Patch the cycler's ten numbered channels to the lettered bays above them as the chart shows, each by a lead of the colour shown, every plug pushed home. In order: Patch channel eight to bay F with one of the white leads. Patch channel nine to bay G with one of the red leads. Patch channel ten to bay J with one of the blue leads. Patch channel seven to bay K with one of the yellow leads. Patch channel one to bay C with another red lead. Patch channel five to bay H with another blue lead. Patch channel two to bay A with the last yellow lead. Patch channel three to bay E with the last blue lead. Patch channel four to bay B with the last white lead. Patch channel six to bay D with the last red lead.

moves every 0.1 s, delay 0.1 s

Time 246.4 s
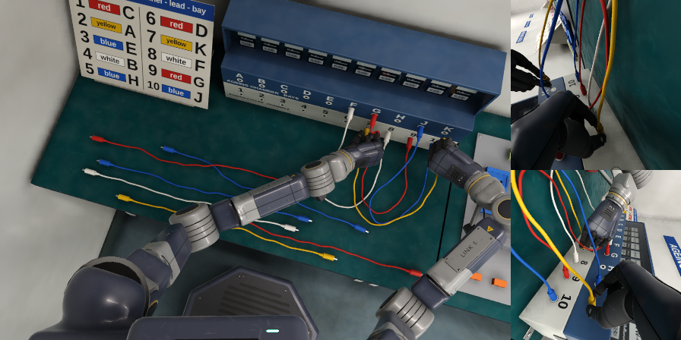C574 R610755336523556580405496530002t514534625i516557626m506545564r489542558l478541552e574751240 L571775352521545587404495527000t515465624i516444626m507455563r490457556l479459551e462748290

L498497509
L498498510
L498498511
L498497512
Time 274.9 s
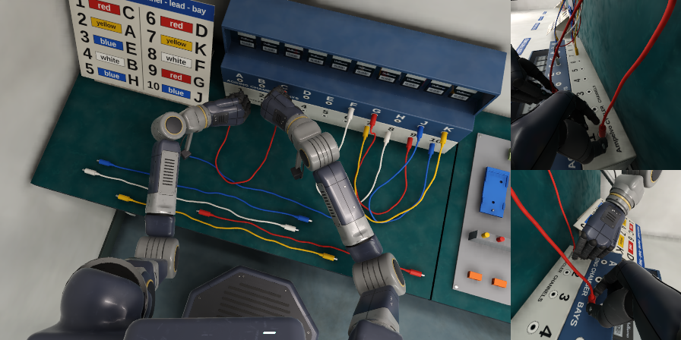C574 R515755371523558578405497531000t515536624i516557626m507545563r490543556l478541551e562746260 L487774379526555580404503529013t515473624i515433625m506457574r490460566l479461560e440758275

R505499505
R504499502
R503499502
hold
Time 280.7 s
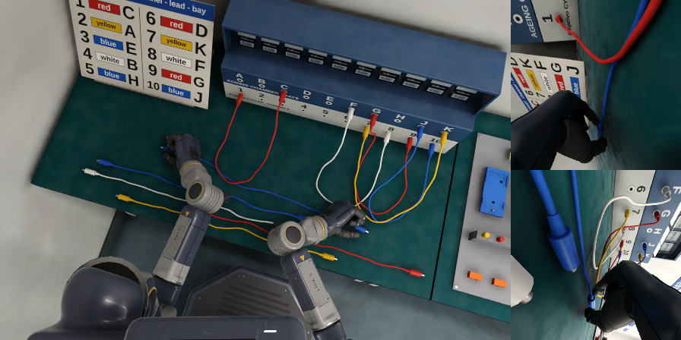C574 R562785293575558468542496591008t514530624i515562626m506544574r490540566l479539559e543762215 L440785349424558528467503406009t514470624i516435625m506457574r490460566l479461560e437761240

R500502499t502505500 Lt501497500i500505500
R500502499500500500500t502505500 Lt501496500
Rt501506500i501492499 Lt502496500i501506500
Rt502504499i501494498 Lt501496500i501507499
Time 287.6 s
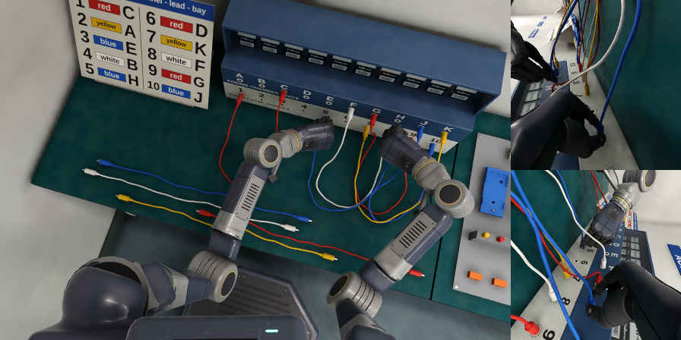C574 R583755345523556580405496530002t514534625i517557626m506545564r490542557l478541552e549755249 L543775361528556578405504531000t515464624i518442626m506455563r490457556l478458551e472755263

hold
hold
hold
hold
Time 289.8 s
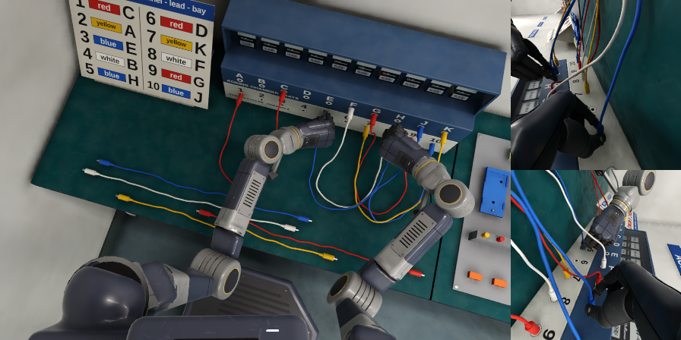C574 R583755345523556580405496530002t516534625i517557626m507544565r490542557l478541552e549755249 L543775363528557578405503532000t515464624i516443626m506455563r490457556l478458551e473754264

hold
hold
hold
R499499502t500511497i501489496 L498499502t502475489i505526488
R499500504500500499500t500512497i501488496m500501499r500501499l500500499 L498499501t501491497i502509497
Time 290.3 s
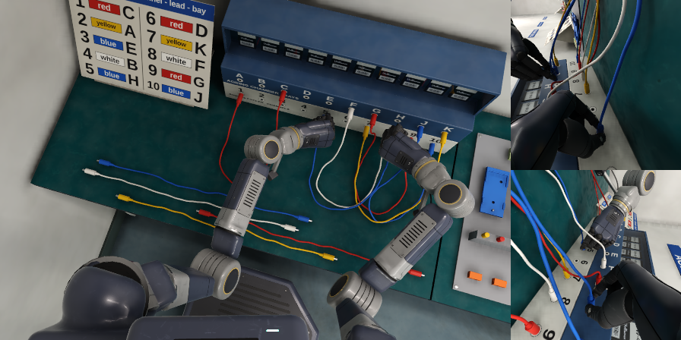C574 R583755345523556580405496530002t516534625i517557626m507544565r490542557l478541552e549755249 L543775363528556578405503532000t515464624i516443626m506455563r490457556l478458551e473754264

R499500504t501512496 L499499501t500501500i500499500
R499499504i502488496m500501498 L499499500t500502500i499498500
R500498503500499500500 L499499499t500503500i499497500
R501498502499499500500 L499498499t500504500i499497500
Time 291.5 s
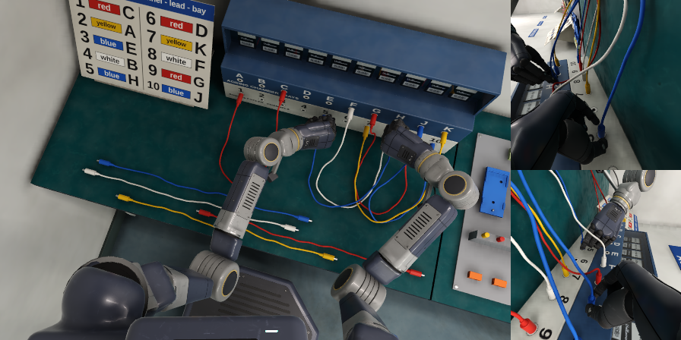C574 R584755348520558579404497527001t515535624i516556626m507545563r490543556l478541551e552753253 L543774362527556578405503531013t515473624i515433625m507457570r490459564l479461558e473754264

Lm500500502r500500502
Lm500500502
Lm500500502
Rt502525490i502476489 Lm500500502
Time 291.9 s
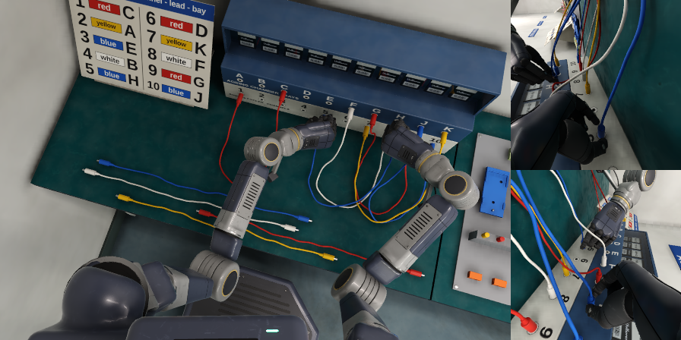C574 R584755348520558579404497527001t515535624i519556626m507545563r490543556l478542551e552753253 L543774362527556578405503531013t515473624i515433625m507457572r490459566l478461559e473754264

R499500502t504533485i504469483 Lr500501500
R499500503t505534484i505468482 Lm499499501
R500499504
R501499505
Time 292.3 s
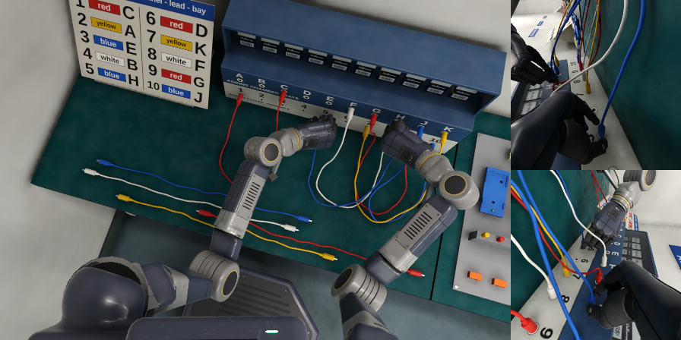C574 R584755348520558579404497527001t514535624i516556626m507545563r490543556l478542551e552753253 L543774362527556578405503531013t515473624i515433625m506457574r490460566l478461559e473754264

R502499506 Lm500500501
R502499507
R503499508
R504499509
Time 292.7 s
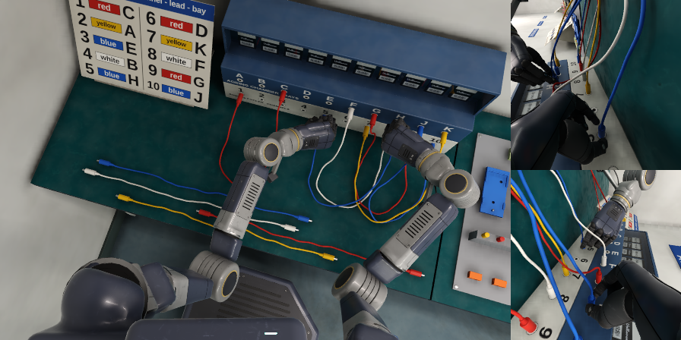C574 R584755349520558579404497527001t516535624i516556626m507545563r490543556l478542551e552752254 L543774362527556578405503531013t515473624i515433625m506457574r490460566l478461559e473754264

hold
R504498506
R503498505
R501499502
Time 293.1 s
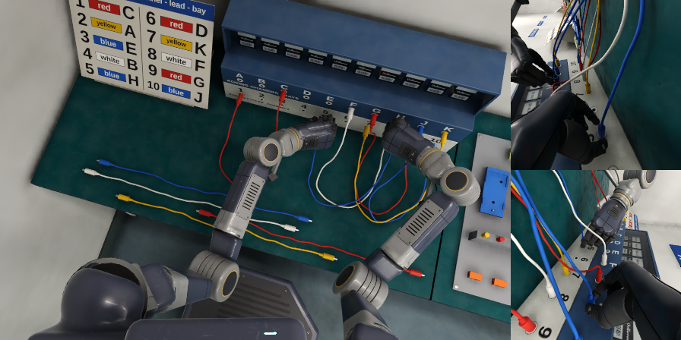C574 R584755350520558579404497526000t517535624i516556626m507545563r490543556l478542551e553752255 L542774362527556578405503531013t515473624i515433625m506457574r490460566l478461559e473754264

R501499502
hold
hold
R500498501t503530486i506470484 L499499499
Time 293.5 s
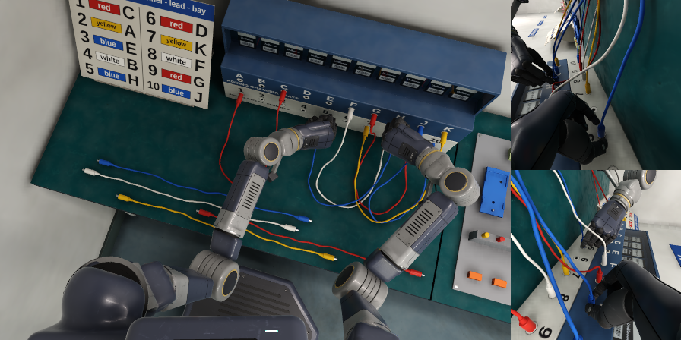C574 R584755349520558579404497527001t516535624i516556626m507545563r490543556l478542551e552752254 L543774362527556578405503531013t515473624i515433625m506457574r490460566l478461559e473754264

R499499500t501514495i503486494
R499498499t500499500i500501500 L499499498
R498497497t500498500i499502500 L499497497
R497495494t500497500i499502500 L498494495
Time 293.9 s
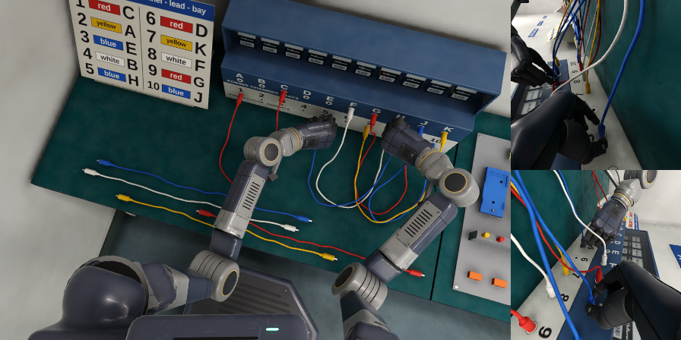C574 R584755349520558579404497527003t516534624i517558626m507545563r490543556l478542551e552752254 L543774362527556578405503531013t515473624i515433625m506457574r490460566l478461559e472754263

R496492490500501500500t500497500i499503500 L496490492
R495490487500502500500t500494500i499508500m500500502r500499502l500499501 L495481488500498500500
R494488485501504500500m500498507r500500504l501498505 L495471486500496500500
R493487485501508500500t499497500m500499504r500499504l500498504 L493462487500493500500e504500490
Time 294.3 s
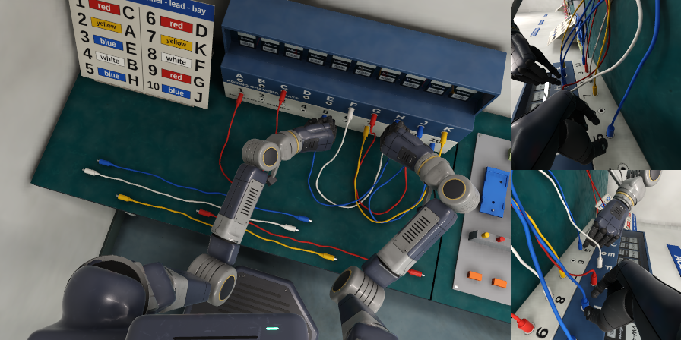C574 R583751345522557579405497530010t516529624i515563626m507545564r490543557l478542551e551754252 L541768358526556579404504529013t515473624i515433625m506457574r490460566l478461559e471755261

R492489484501511499500m500499507r500497505l501498506 L487459486500489500500e506499488
R487493479500514499500m500501504r500497504l500500503 L475466483500485500500
R483498474500517500500r500499504l500501503 L462478480500483500500
R481501471501519500500m500500502r500501503l500500502 L454488479500482500500
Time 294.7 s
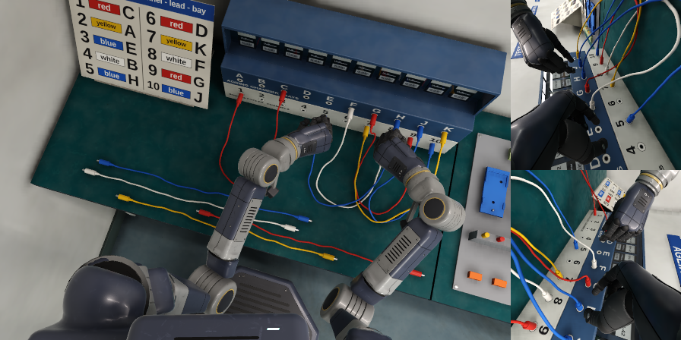C574 R579748337537557574412497547013t515527624i515566626m507544571r490540563l478540557e545758243 L532753351511556582401504511013t515473624i515433625m506457574r490460566l478461559e470756255

R480502470501519500500r500500502 L452495479500482501500
R480503470500518500500m499500502 L451499480500482501500
R482505471500518500500m499500502r500500501 L451501481500481500500
R482506472500518500500l501500501 L451503481500481500500
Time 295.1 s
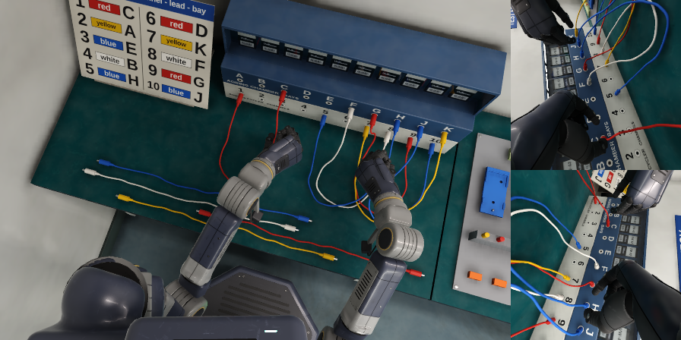C574 R571749323556556561428497570013t515527624i515566626m506544573r490540566l478539559e539762221 L510750343489556582401503484013t515473624i515433625m506457574r490460566l478461559e454761248

R481507472500518500500 L451504482500482501500
R482507473500518500500 L451505482500482501500
R483507473500519500500 L451507482500481500500
R483507473500519500500 L451508482499481500500e449487507
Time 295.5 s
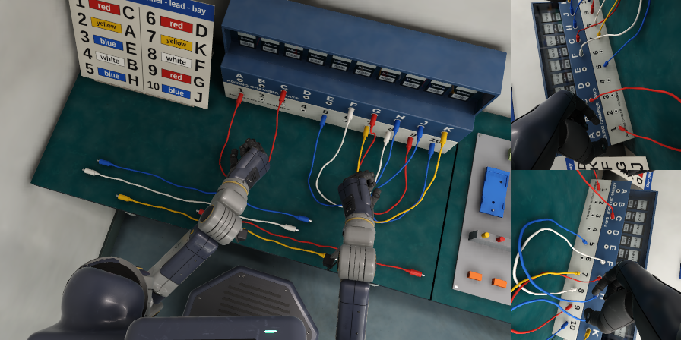C574 R563752311570556543450497586013t515527624i515567626m506544574r490540566l479539560e541761202 L488752335467555576409504458013t515473624i515433625m506457574r490460566l478461559e429761249

R484508473500519499500 L451509483499482501500e455485504
R484508474500520499500 L451509483500482501500e461484499
R484508474500520500500 L450510483499481501500e465483495
R485508474500519500500 L450511483499481501500e469482492
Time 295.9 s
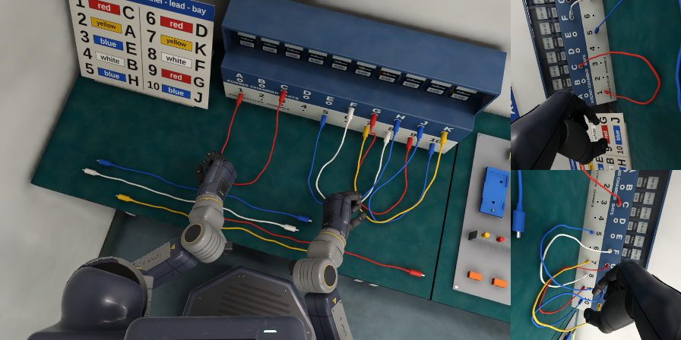C574 R556756299580556522476497597013t515527624i515567626m506544574r490540566l479539560e545759197 L466755328448556565424505435013t515473624i515433625m506457574r490460566l478461559e408755251

R485510474499519500500 L450512483499481501500e472481489
R485511475499519501500 L450513484498482500500e474480485
R486512476500518501500 L450514485498483499500e475478481
R487514477500517502500 L450516486498484499500e477476478
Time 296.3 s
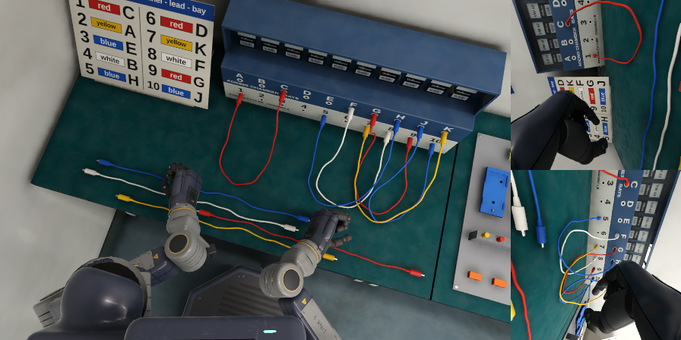C574 R549760288582557500503496600013t515527624i515567626m506544574r490540566l479539560e547760202 L444760322433557548444504417013t515473624i515433625m506457574r490460566l478461559e394746246

R487516477499516503500 L450517488498485499500e480475475
R488518480499514504500 L453518490498487498500e483474474
R490519483500512504500 L456519492498489496500e486474475
R492519487500508504500 L463518495499492496500e489477479
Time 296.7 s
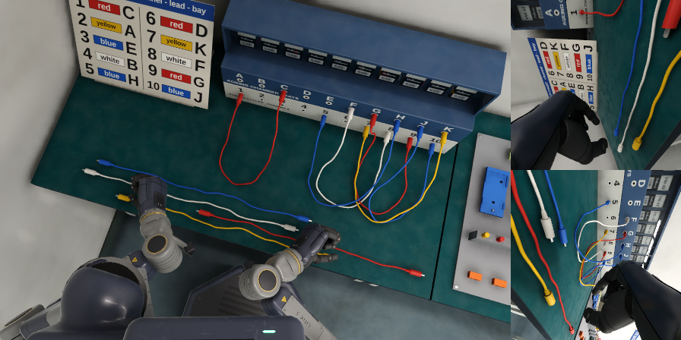C574 R542768278578560483524496597013t515527624i515567626m506544574r490540566l479539560e547761208 L422768317427560532462503407013t515473624i515433625m506457574r490460566l478461559e384734236

R494516491500505504500 L472515497499495496500e493482485
R497509495500503503500 L485509498
hold
R501501500500500501500
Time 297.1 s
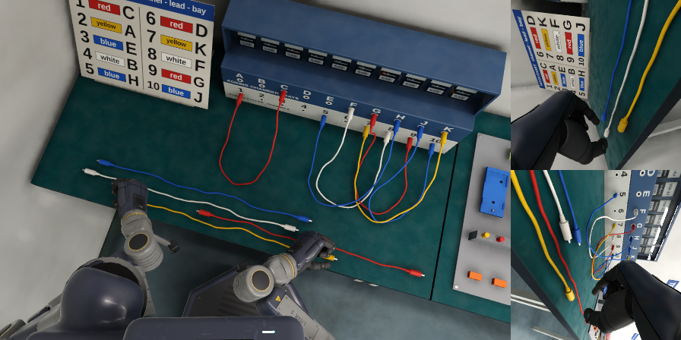C574 R540773275574564478531497595013t515527624i515567626m506544574r490540566l479539560e547762208 L412774316428564526469503405013t515473624i515433625m506457574r490460566l478461559e381726229

hold
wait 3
R501500499
L502499499
R501500499
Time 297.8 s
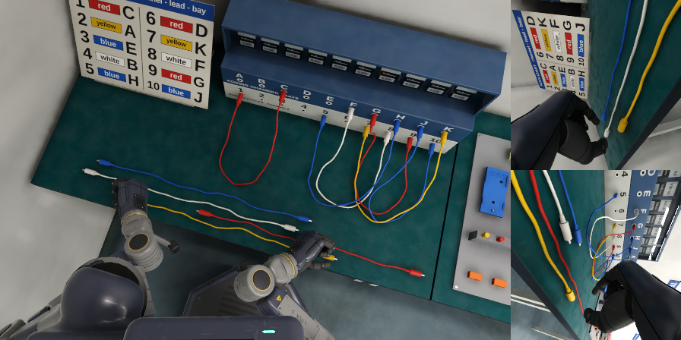C574 R540774275573564478531497595013t515527624i515567626m506544574r490540566l479539560e547762208 L412774316428564526468503405013t515473624i515433625m506457574r490460566l478461559e381726229

R501500499
hold
hold
R501508499 L501508499500499500500
R501515499 L501516500
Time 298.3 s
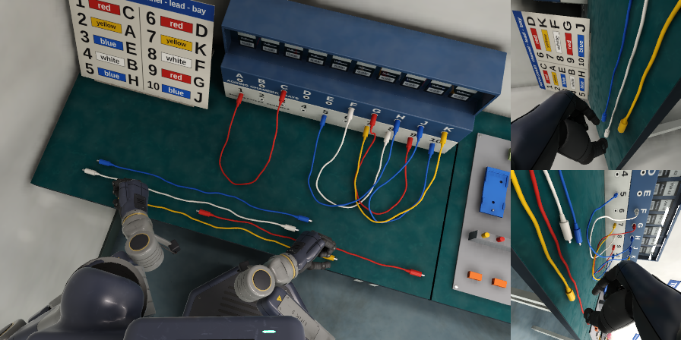C574 R540774275573564478531497595013t515527624i515567626m506544574r490540566l479539560e547761208 L412773316428564526468503405013t515473624i515433625m506457574r490460566l478461559e381727229

R501517499 L501518500500499500500
R500515500 L500516499
R500513500 L501514499
R500510498 L501510499e500501503
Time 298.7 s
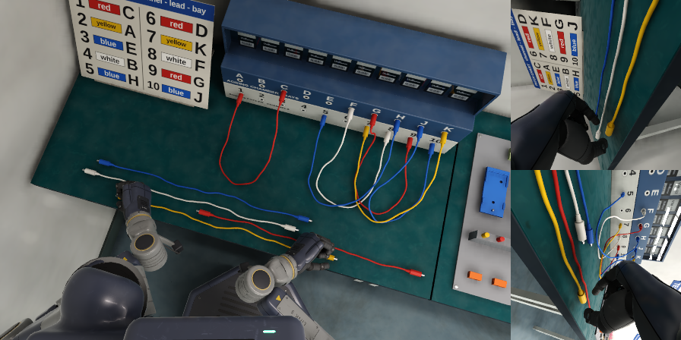C574 R540780275573564478531497595013t515527624i515567626m506544574r490540566l479539560e547761206 L412781316427564525470503405013t515473624i515433625m506457574r490460566l478461559e383730229

R500507496501501500500 L500506499
R499504495501502500500
L501500499
R500500500
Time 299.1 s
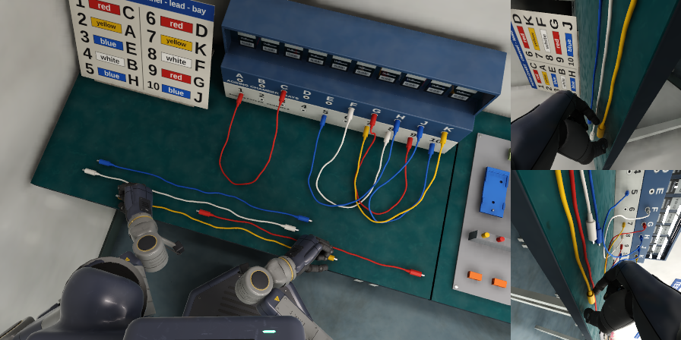C574 R540784274573564477533496594013t515527624i515567626m506544574r490540566l479539560e548761205 L412784316427564525470503405013t515473624i515433625m506457574r490460566l478461559e383730230

R501500502i500499499
R502500503
R502500502
hold
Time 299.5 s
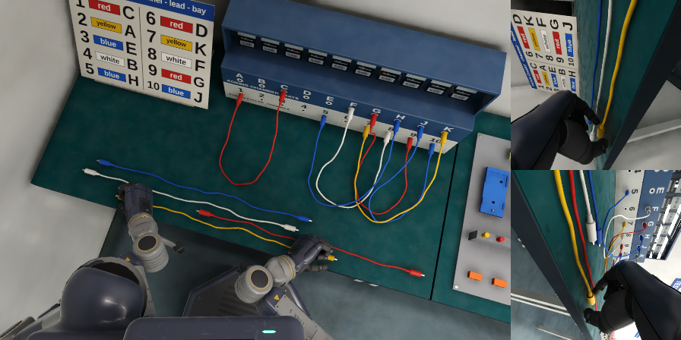C574 R540784274573564477533496594013t515527624i515566625m506544574r490540566l479539560e547761205 L412784316428564525470503405013t515473624i515433625m506457574r490460566l478461559e383730230

hold
R500502500498500494500t500505500i500498501 L501502499502499505500t500497500i500504500
R500505501497500490500i500497501 L501505499503499510500t500496500i500505500
R500505501498500493500t500505500i500496500 L502504499502500508500i500505500
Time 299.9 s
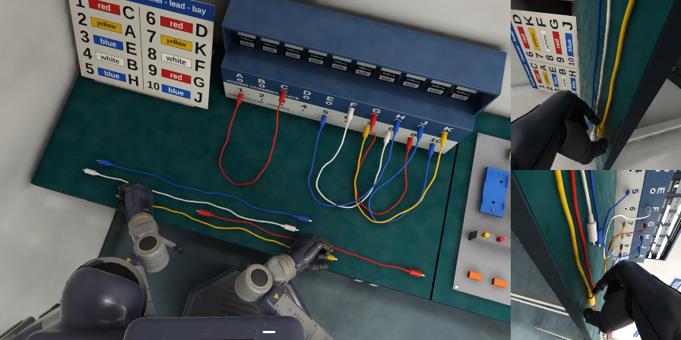C574 R540784275575561476533496594012t515528624i515566625m506544574r490540566l479539560e547761207 L412784316426562525470504405012t515473624i515434625m506457574r490460566l478461559e384731231

R500503501t501505500i501493500 L501503499t501496501i500505500
Rt502506500i501493500 Li501506500
Rt502506500i501493500 Lt502495500i501507500
Rt501506500i501491499 Lt502493499i501508499
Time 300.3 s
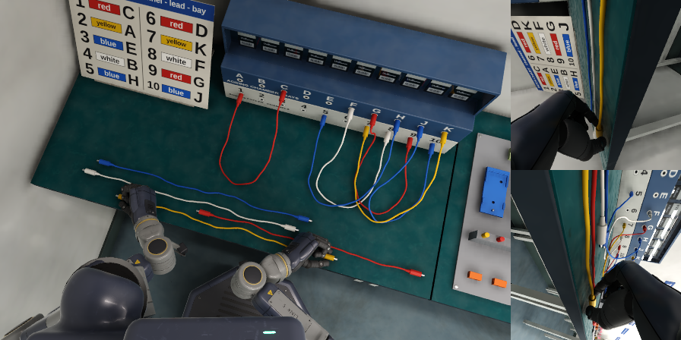C574 R540785275579556475533496594005t513533625i515562627m506544574r490540566l479539560e546761209 L412785316421555527470504405007t513469625i515437626m506457574r490460566l478461559e385734232

Rt502506500i502490499 Lt502493500i502510499
Rt502504499i502491498 Li501510499
Rt502508497i502488496m500500498r500500498l500500498 Lt501498499i501508498
Rt503512495i503484494m501500497r500500497 Lt502494497i502512496m500500498r500499498l501499499
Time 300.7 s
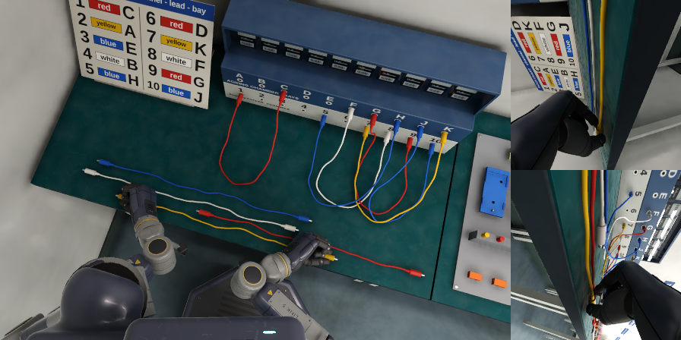C574 R540785276579556475532496594001t513536625i515560627m506544574r490540566l479539560e546761209 L413785316421555527470504405001t514465625i515440627m506457574r490460566l478461559e385734232

Rt503513495l501500497 L499502499t503488495i503515494m500500497r500500497l501499497
Rt502513496i503483494m500500497r500500497 Li502513495m500500497
R500501498t502515495i503481493m500500497r500500497l501500498 L500501498t503484495i503514494m500500497r500500497
R499495499499498500500t502516495i503479493m500500497l500500498 L501494499499501500500t502484495i503517493m500500497r500500497l500500498
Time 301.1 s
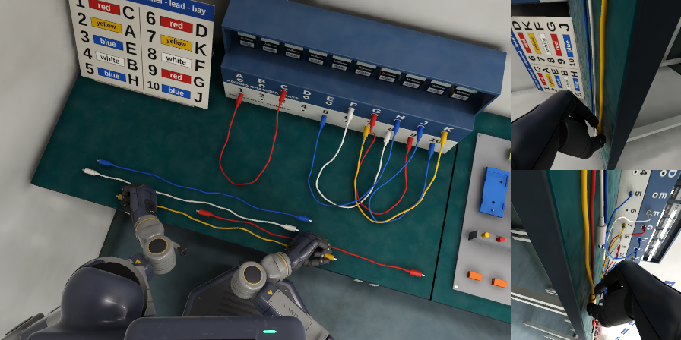C574 R540785276579556476532495594000t514537624i516559627m507544571r490540563l479539557e546761209 L413785316421555527470504405001t514465624i516442627m506457572r490460564l479460557e385734232

R496486502499496500500i504479492m500500497r500500497l500500498 L503486501t502484495i503519493m500500497l500500498
R492477509500492501500t502515495i503482493m500500497l500500498 L507477505500502500500t502486495i502516494m500500497r500500497l500500498e498499504
R489472515500488501500t502511497i502488496m500500497r499500497l500500498 L513472510t501491498i502511497m500500497r500500497l500499498e502506508
R487471521500485500500t502509497i501490497m500500497l500501498 L517470515500501500500t501492498i501509497m500500497l500499498e509515512
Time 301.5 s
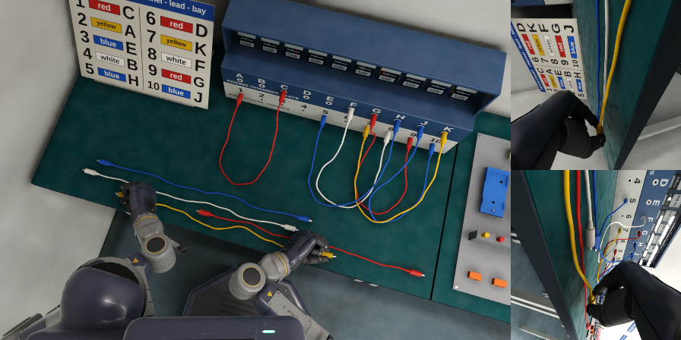C574 R538779278581556480526496597000t514535625i516557626m506544567r491540560l479540554e546762210 L414779317422556528468503405000t514465624i516443626m506456568r491460561l479460555e385733232

R485472526500483500500t502510497r500501498 L519471519m500500497r499499498l500499498
R483473529500481500500t502511497i502489497l500501499 L520473521t502490497i502510497
R483476529500481500500r500502499l500501499 L520475521m500499498
R484478529501481500500t502513496i502487496m500501499 L520478521t502488496i502511496r500499499
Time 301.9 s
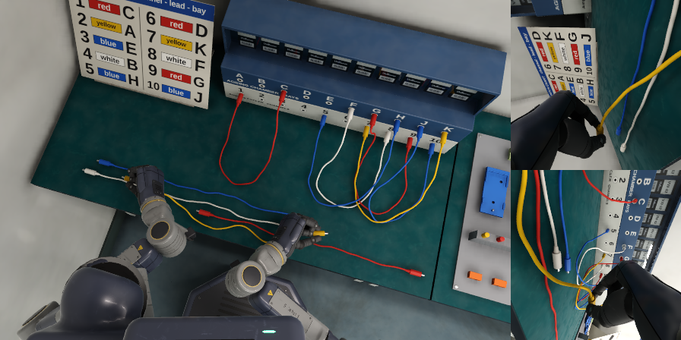C574 R532767290583556501501497600001t514535625i516558627m506544564r490541558l479541552e545762215 L422767325422556529467503406001t514466625i516443626m506456565r490459558l478459552e392743238

R484480530501481500500t502515495i502485495r499501499l500501499 L520479521501499500500t501487496i502513495m500499498l500499499
R484482531500481500500t502516495i502484494r499501499 L520481521501500500500t501486495i502515494r500499499
R485483532500481501500t503518494i503482493m500500499 L520482520500502500500t501484495i502516494r500499499e546522514
R484484532501481501500t503519493i503481492r500501499 L520484520500503500500t502483494i503518494
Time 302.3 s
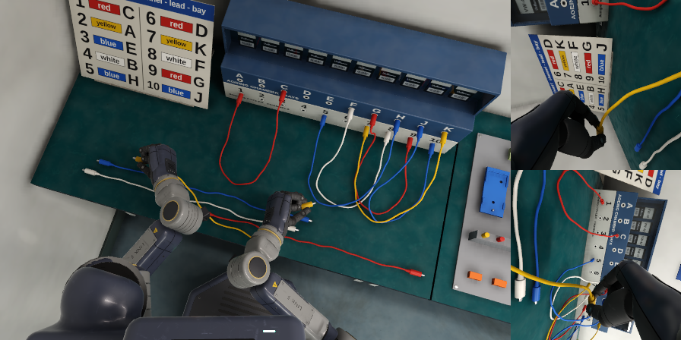C574 R525758305579556524473497596001t514535625i516558627m506545564r490542557l478542551e542762220 L431758335422556528468503405001t515465624i516443626m506455563r490458557l478458551e411756245

R484486533501481500500t503518494i503481493 L520486519501504501500r500499499
R484489535500480500500 L519488518501506501500
R484491536500480501500 L519490517501507500500
R484493538500481501500 L519492517501508500500
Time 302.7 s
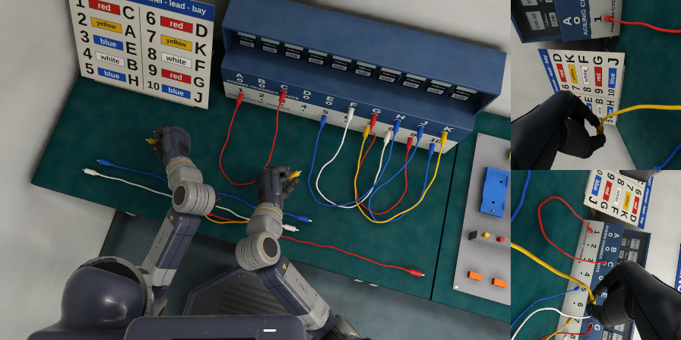C574 R517752321569556546446497584001t514535625i516557626m506545563r490543556l478542551e540762227 L440752344424556533462503407001t514465624i517443627m506455563r490457556l478458551e434762247

R484496539500481501500 L519494517501510500500
R484498541501481501500 L518496516500512500500t502488496i501513495
R484500542501481501500 L518497515500513500500t502487496i501514495
R485503541500481500500 L518498515501515500500i501513495
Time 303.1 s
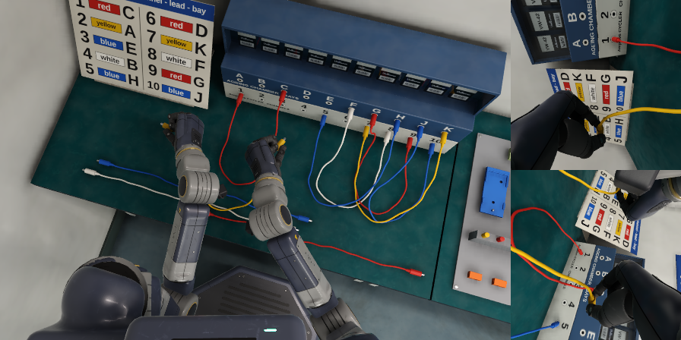C574 R510750340553556564425497566001t514535625i516557627m507545563r490543556l478542551e540760237 L449750352429556543449503414001t514465624i517443627m506455563r490457556l478458551e450762247

R486506539500482500500 L517499515501518500500t502485495i502514495
R488508534500485501500 L514500513500519500500t502487496i502513496
R490509528500487501500 L511500512500519500500t502485495i502514495
R492510521500490501500 L509500510501519499500t503484495i503516494
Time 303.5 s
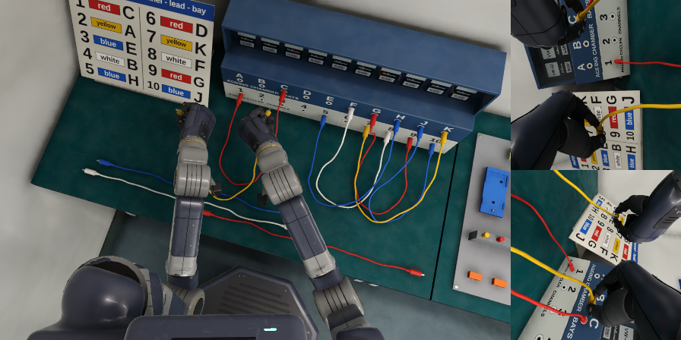C574 R504752358535556575410497544001t514535625i516557627m507545563r490543556l478542551e541756248 L456749359442556559429503429001t514465624i516443626m506455563r490457556l478458551e453761249

R494512516500493501500 L508500508501519499500t503482494i503518493
R496513512500494500500t503516495i503484494e500496507 L506500507500519500500
R498513510500495500500t502511496i502489496 L505500507500519500500t502483494
R498513506t502510497i502490497 L504500507500519500500
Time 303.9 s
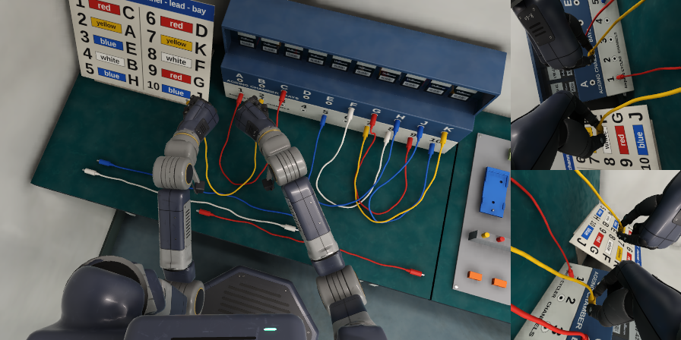C574 R501757366526556579406497533001t514535625i516557627m507545563r490543556l478542551e542753254 L461750364462556573412503452001t515465624i516443626m506455563r490457556l478458551e454761252

R499513504500499500500t502511497m500500501r500500501 L503500506500519500500
R499513501 L502500506500520500500e516494525
R500513500l501499501 L502500505500520500500e516492529
R501515500 L501499506500519499500
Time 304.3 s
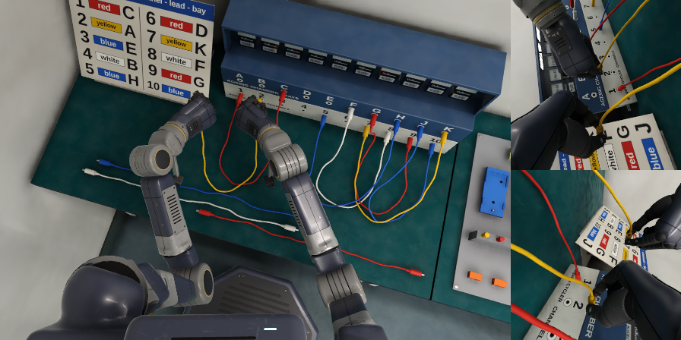C574 R500762369524556580405497531001t514535625i516558627m507545564r490543557l478542551e543753254 L463750368484556581402503479001t515465624i516443626m506455563r490457556l478458551e460759260

R501514501 L501500506500519500500
R501514501 L501500507500519500500
R501514501 L502500507500519500500
R501515503 L502500508500518500500
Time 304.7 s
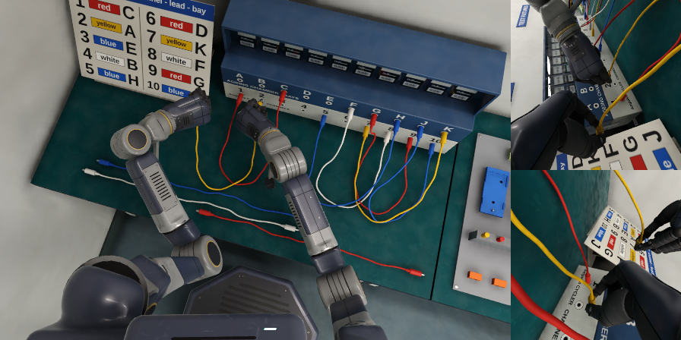C574 R500769370524556579405497531001t514536625i516558627m507545564r490543557l479541552e543754253 L464750371509556582400503508001t515465624i516443626m506455563r490457556l478458551e464755274

R502515504 L501500508500515500500t502488496i502512496
R502509502 L501499505500509500500t502489497i502510497
Lt501491497i501508497
Lm500500501r500500501
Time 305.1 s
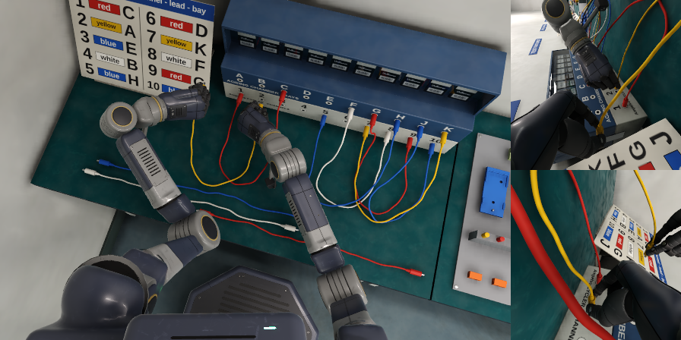C574 R501775372524556579405497531001t514536625i516558627m507545564r490543557l479541552e543753253 L466751374526556579405503530002t515465624i516443626m506455563r490457556l478458551e462750286

Ll501501501
hold
hold
hold
R500499499
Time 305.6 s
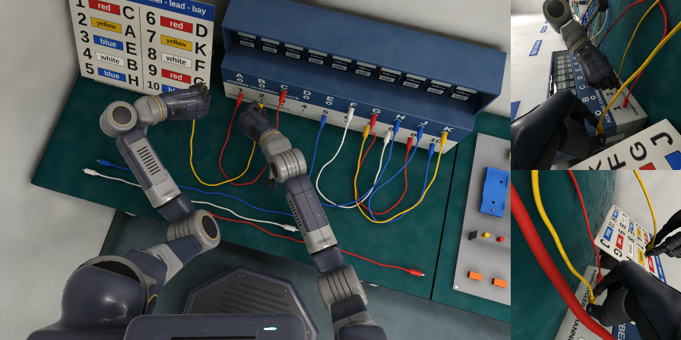C574 R501775371524556579405497531001t514536625i516558627m507545564r490543557l479541552e543753253 L466751374526556578405503530002t515465624i516442626m506455564r490457557l479459552e462750286

Le491503498
L500499499e483507495
Le481508495
Le482507495
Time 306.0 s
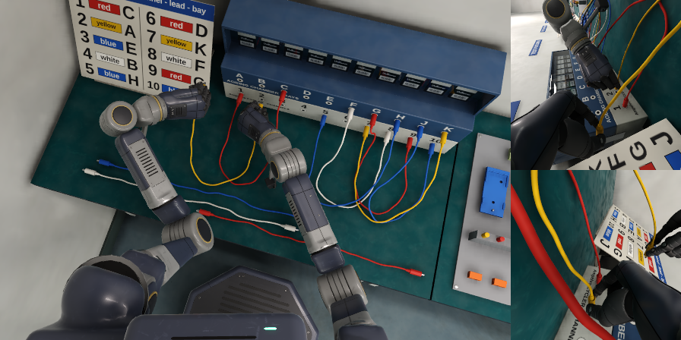C574 R501775371524556580405497531001t514536625i516558627m507545564r490543557l479541552e543753253 L466751374526556578405503530002t515465624i516442626m506455564r490457557l479459552e459752285

Le482506495
Le482505495
Le485504496
hold
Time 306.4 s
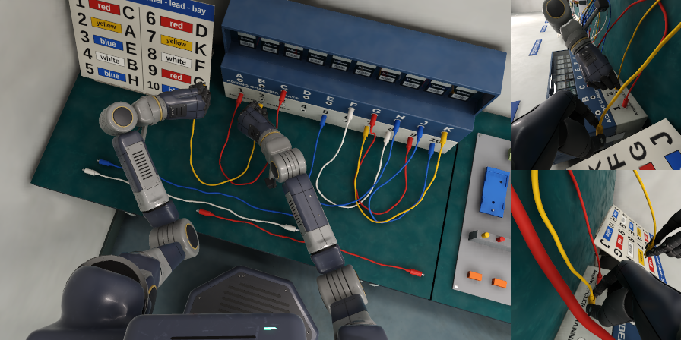C574 R501775371524556580405497531001t514536625i516558627m507545564r490543557l479541552e543753253 L466751374526556578405503530002t515465624i516442626m506455564r490457557l479459552e451755282

hold
hold
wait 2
R500500501t502513496i501487496
R500500504i502486496r500500499l500501499
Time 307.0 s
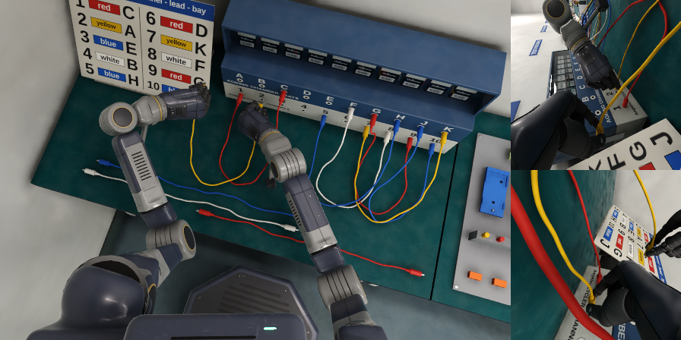C574 R501775372524556579405497531001t514536625i516558627m507545564r490543557l479541552e543753253 L466751374526556579405503530002t515465624i516442626m506455564r490457557l479459552e449755282

R500500504500499501500t503514496m500500499
R500500503i502486495
R502499502
R502498502
